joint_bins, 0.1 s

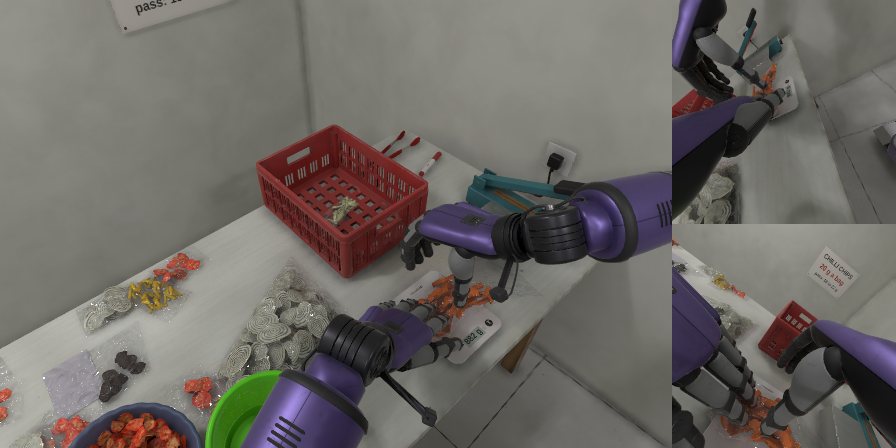R joints 69 54 -79 122 25 -67 75, 775 -281 123, 23 6 -97, 97 5 23, 108, tips 19 -16 216, 36 118 219, 7 118 219, -22 114 212, -48 117 191. L joints 62 18 -71 97 60 -67 -3, 656 -81 28, -1 7 -100, -28 96 7, 53, tips 97 -182 130, 47 -253 167, 8 -269 177, -31 -254 170, -69 -211 155. Torso joints 397. Camera 385 263 937, 56 -42 -71, -64 -77 -4

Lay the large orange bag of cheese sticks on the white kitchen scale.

130 128 129 129 131 127 127 165 128 128 128 128 128 128 128 128 128 128 128 128 128 128 128 128 128 128 128 128 128 128 57 128 128 128 128 129 128 128 128 128 128 128 128 128 128 128 128
